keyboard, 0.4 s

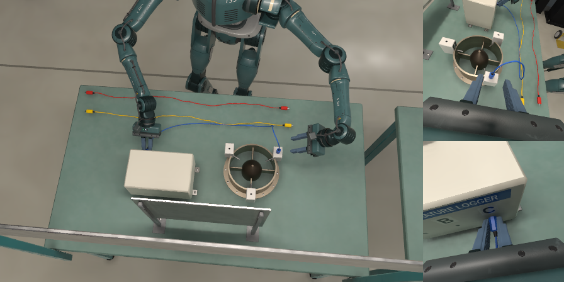R -319 1633 569, -8 70 -71, -99 0 12, 14. L 273 1484 536, -70 71 7, 10 -1 100, 40. Base. Camera 1691, -3 94 35, 100 3 0

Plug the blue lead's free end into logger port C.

R> z26
